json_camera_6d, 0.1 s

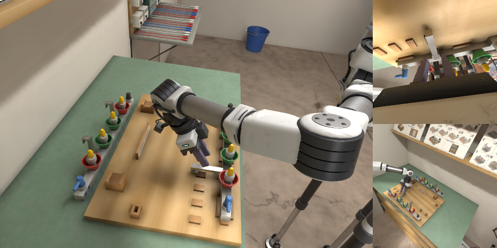R 53 96 764, 44 73 52, 14 -63 76, 30. Base. Camera 652, 9 -76 -64
{"arm": {"position": [0.053, 0.096, 0.764], "rotation": [-0.887, 0.266, 0.378, 0.137, -0.631, 0.764], "gripper": 0.030}, "base": [0.000, 0.000, 0.000]}

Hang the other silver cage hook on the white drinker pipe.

{"arm": {"position": [0.043, 0.107, 0.775], "rotation": [-0.842, 0.332, 0.424, 0.138, -0.629, 0.765], "gripper": 0.030}, "base": [0.000, 0.000, 0.000]}
